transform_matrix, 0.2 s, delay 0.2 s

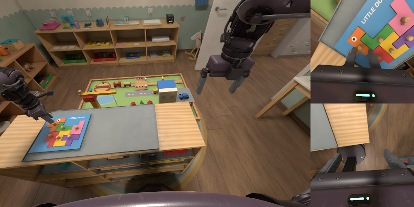R 425 -239 338, 0 0 -100, 0 -100 0, 110. L 499 555 87, 1 1 -100, -78 -63 -1, 29. Base. Camera 123 -12 624, 65 -2 -76, -4 -100 -1
right matrix: 1.000 0.000 0.000 0.425 0.000 -1.000 0.001 -0.239 0.000 -0.001 -1.000 0.338; gripper: 0.110
left matrix: 0.627 -0.779 0.006 0.499 -0.779 -0.627 0.005 0.555 -0.001 -0.008 -1.000 0.087; gripper: 0.029
base: 0.000 0.000 0.000

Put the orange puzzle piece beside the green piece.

right matrix: 1.000 0.000 0.000 0.425 0.000 -1.000 0.002 -0.239 0.000 -0.002 -1.000 0.338
left matrix: 0.626 -0.780 0.005 0.483 -0.780 -0.626 0.009 0.481 -0.004 -0.010 -1.000 0.125; gripper: 0.069
